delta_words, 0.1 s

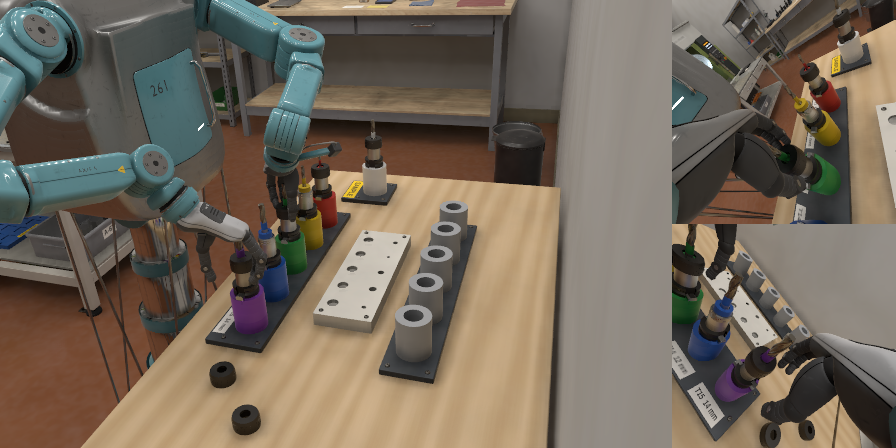R -208 554 883, 0 100 -1, 100 0 -6, 56, tips 14 11 124, 24 82 126, 6 83 126. L -134 551 1113, 0 100 0, 41 0 -91, 50, tips 15 -14 124, 24 -79 125, 6 -79 125. Base. Camera 702, -3 47 88, 100 6 0

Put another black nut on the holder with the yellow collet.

R left 7 down 28 near 27 tipaway 1 ccw 20 open 1t500500500i500500500m500500500 L right 0 open 1t500500500i500499500m500499500 B500500500
